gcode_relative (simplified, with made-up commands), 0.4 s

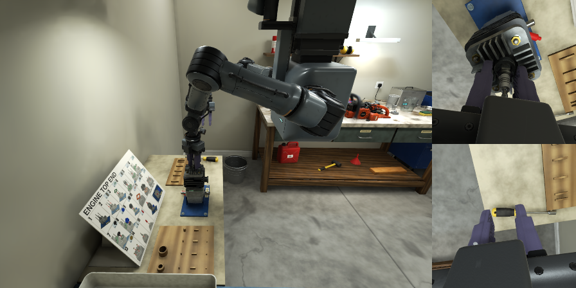R 399 -326 301, -1 26 -97, 100 0 -1, 30. L 439 2 232, 0 0 -100, 81 -59 0, 30. Base. Camera 326 835 772, 1 -89 -46, -100 -2 0

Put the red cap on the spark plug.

T1 G91 G1 X7.2 Y14.7 Z-13.8 A0.5 B0.5 C2.6 S33.9
T2 G91 G1 X-0.1 Y0.4 Z21.4 A0.0 B0.0 C1.2 S29.7
